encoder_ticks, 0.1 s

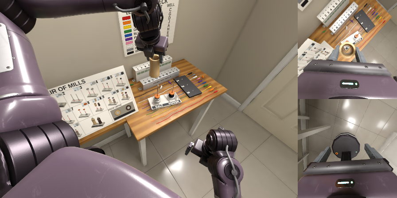R joints -2 1 -29 117 0 -114 29, 371 -57 90, 0 0 -100, 0 -100 0, 110. L joints 140 53 -123 108 -76 5 -28, 548 293 373, 44 9 -89, 21 -98 0, 48. Torso joints 791. Base. Head 33 49. Camera 119 44 678, 55 36 -76, 55 -84 0
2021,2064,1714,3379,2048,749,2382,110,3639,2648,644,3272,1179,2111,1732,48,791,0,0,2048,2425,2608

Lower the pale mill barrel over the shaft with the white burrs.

2021,2064,1714,3379,2048,749,2382,110,3568,2623,631,3238,1224,2063,1762,42,791,0,0,2048,2425,2608
